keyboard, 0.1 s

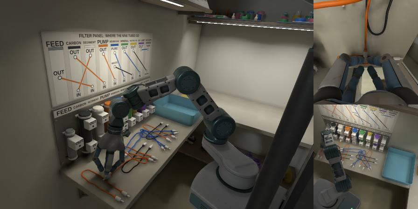R -161 562 593, -15 96 -24, 24 -20 -95, 21, tips 0 -20 157, 20 0 158, 0 20 157, -20 0 158. Base. Camera 1472, 3 40 92, 100 -8 0

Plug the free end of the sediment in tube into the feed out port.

> d1 f5 w1 k2 j1 z2
